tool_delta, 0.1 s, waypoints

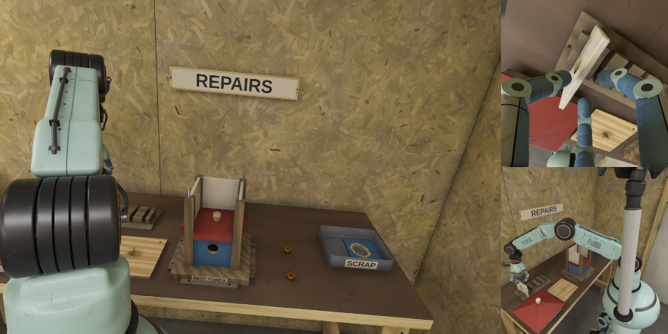R -497 477 926, -1 100 0, 100 1 -3, 34, tips 0 -25 146, 21 12 147, -21 13 147. Base. Camera 610, 3 37 93, 100 -9 0

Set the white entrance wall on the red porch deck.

R498500514500500500501t500500500i500500499m501500499 B500500500
